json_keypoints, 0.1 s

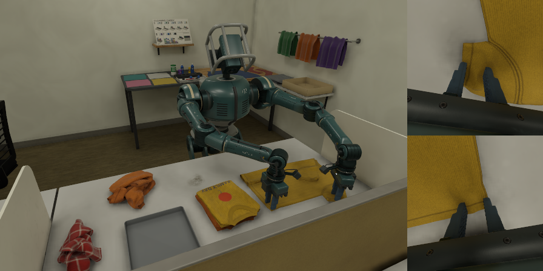R 585 -48 19, 0 -1 -100, 100 0 0, 28. L 635 236 17, -1 0 -100, -88 47 1, 29. Base. Camera 1192 -552 706, -83 30 -46, 34 94 0
{"right": {"points": [584.7, -46.2, 138.9, 560.3, -47.8, 19.0, 608.7, -48.0, 18.9]}, "left": {"points": [636.0, 236.2, 137.4, 613.6, 247.5, 17.5, 656.9, 224.4, 17.3]}, "base": [0.0, 0.0, 0.000]}

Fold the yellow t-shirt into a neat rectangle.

{"right": {"points": [584.6, -46.1, 136.3, 560.3, -47.8, 16.3, 608.7, -48.0, 16.3]}, "left": {"points": [636.0, 236.2, 134.3, 613.6, 247.5, 14.4, 656.8, 224.5, 14.2]}, "base": [-0.1, 0.0, 0.000]}
